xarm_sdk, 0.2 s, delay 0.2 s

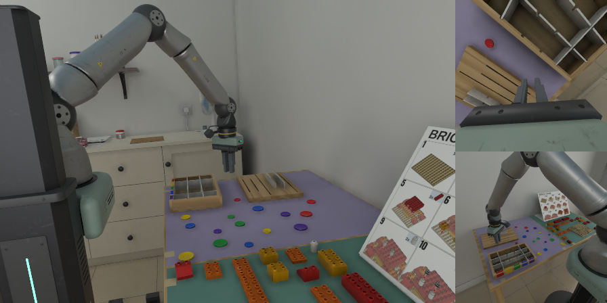R 338 -469 74, 0 0 -100, 77 63 0, 15. Base. Camera -727 -252 369, 96 -19 -21, -21 -98 -6
arm.set_servo_cartesian([338.3, -468.8, 74.2, 179.9, 0.2, 129.3])
arm.set_gripper_position(114)
base.move(0.0, 0.0, 0.0)

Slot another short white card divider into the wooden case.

arm.set_servo_cartesian([325.2, -515.9, 75.1, 179.9, 0.2, 146.3])
base.move(-0.1, 0.0, 0.0)
